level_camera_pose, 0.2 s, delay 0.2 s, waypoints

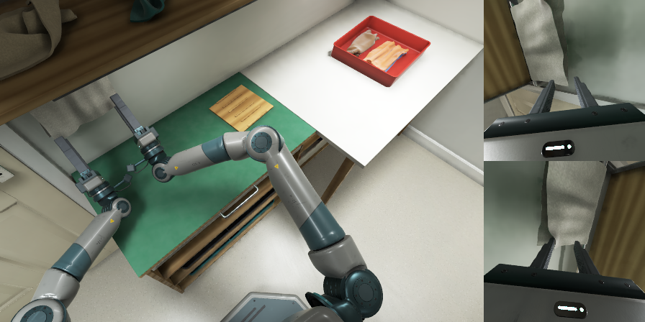R -386 613 591, -55 -57 61, 38 -82 -42, 50. L -535 661 469, -55 -58 61, -39 82 43, 50. Base. Camera 903, 0 85 52, 100 0 0
R403653398445443561538418458050 L366665367445442561461582543050 B500500500

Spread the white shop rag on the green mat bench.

R404653398445443561538418457050 L366666367445443561462582543050
